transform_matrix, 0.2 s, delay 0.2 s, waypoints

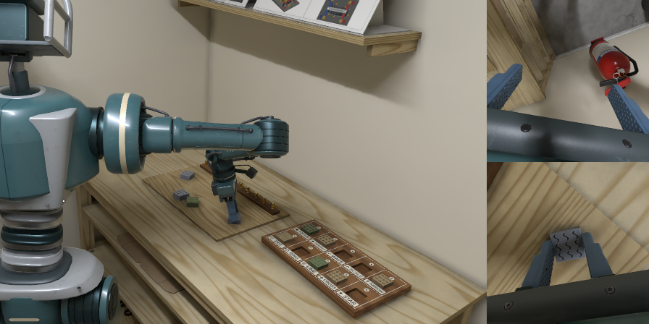R 310 -481 915, -3 -25 -97, -100 10 1, 37. L 316 156 1373, 0 0 -100, 0 100 0, 110. Base. Camera -1032 -379 1688, 91 -8 -41, -7 -100 5
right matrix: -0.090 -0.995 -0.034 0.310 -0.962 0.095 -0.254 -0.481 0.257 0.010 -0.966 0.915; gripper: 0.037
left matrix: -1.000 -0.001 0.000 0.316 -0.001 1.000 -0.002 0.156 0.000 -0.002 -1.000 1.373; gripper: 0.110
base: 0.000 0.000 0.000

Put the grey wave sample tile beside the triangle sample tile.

right matrix: -0.089 -0.996 -0.032 0.304 -0.963 0.094 -0.254 -0.492 0.256 0.009 -0.967 0.930; gripper: 0.020
left matrix: -1.000 -0.001 0.000 0.316 -0.001 1.000 -0.001 0.156 0.000 -0.001 -1.000 1.373
